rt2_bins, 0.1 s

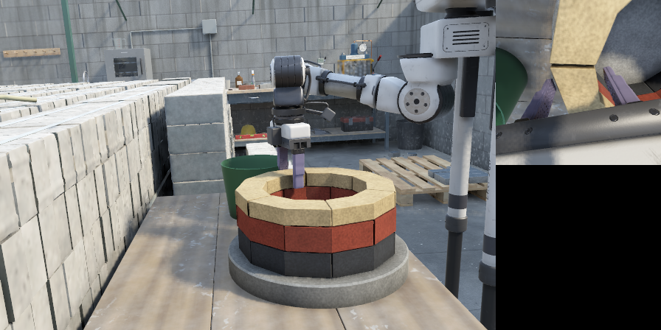R 549 205 146, 1 0 -100, -47 88 0, 72. Base. Camera 455 1151 389, 19 -96 -22, -98 -18 -5

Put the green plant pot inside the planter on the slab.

0 128 128 134 128 128 128 88 128 128 128
